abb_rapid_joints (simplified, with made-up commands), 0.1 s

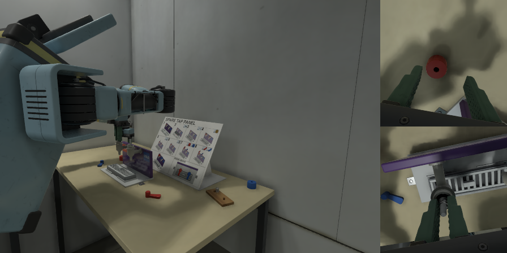R joints 120 16 -87 97 91 -93 103, 478 -20 172, 0 0 -100, -38 -92 0, 13. L joints 110 8 -86 51 81 -87 43, 643 83 72, 0 0 -100, 0 -100 0, 60. Torso joints 377. Base. Camera -307 -712 376, 92 36 -14, 37 -93 1
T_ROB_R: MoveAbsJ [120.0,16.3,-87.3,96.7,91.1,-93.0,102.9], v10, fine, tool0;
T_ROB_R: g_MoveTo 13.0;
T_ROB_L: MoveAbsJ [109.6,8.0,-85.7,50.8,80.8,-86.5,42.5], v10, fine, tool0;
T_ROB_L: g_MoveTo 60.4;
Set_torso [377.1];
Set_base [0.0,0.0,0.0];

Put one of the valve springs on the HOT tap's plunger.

T_ROB_R: g_MoveTo 25.0;
